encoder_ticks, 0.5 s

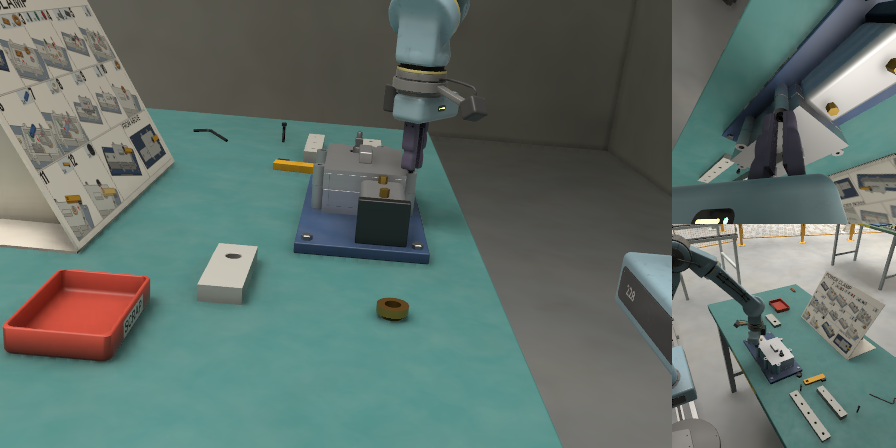R joints 5 25 -7 116 -7 45 8, 492 -81 91, 1 0 -100, 56 83 0, 7. Torso joints 506. Base. Camera 571 902 317, 1 -95 -31, -100 -4 8
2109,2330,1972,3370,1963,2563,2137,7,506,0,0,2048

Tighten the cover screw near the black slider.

1950,2355,1759,3362,2099,2592,2762,0,506,0,0,2048
